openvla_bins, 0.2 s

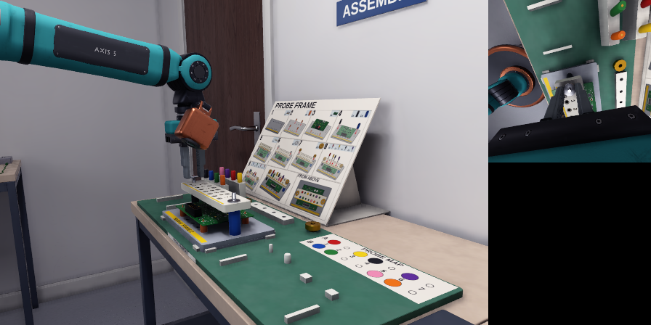R -116 23 871, 3 99 16, 88 -10 45, 23. Camera 265, -3 -99 -16

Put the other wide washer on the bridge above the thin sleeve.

128 132 129 128 128 128 0
